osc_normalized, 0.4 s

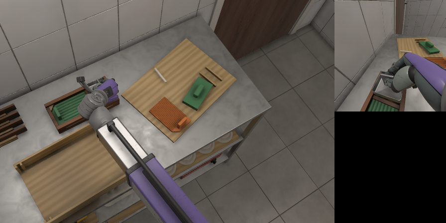R 740 -307 115, 61 -15 -78, -36 -93 -9, 2, tips 15 39 122, 23 55 121, 7 55 122, -8 28 64, -17 31 57. Base. Camera 217 179 1411, 18 -39 -90, -80 -60 9

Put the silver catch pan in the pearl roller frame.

[0.020, -0.009, -0.049, 0.024, -0.008, 0.000, 1.00, 0.000, 0.000, 0.000, 0.000, 0.000, 0.000, 0.000, 0.000, 0.000, 0.000, 0.000, 0.000, 0.000, 0.000, 0.000, 0.000, 0.000, 0.000]
